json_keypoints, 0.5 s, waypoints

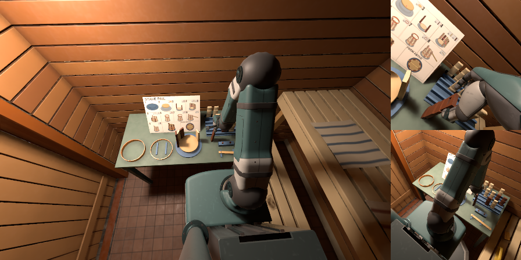R 499 2 989, 1 3 -100, 100 -7 1, 38, tips 15 11 124, 15 83 125, 7 44 74. Base. Head -4 58. Camera 9 168 1744, 53 -4 -85, -7 -100 0
{"arm": {"points": [498.2, -1.3, 1109.1, 470.5, 3.7, 988.9, 528.1, -0.2, 989.4], "thumb": [15.1, 10.9, 124.3], "index": [15.1, 83.4, 125.4], "middle": [6.6, 43.8, 73.7]}, "base": [0.0, 0.0, 0.000], "head": [-0.067, 1.011]}

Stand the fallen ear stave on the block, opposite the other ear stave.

{"arm": {"points": [498.1, -0.8, 1161.8, 470.5, 3.9, 1041.6, 528.1, 0.0, 1042.1], "thumb": [15.0, 10.3, 124.2], "index": [15.3, 83.6, 124.8], "middle": [6.6, 43.8, 73.8]}}
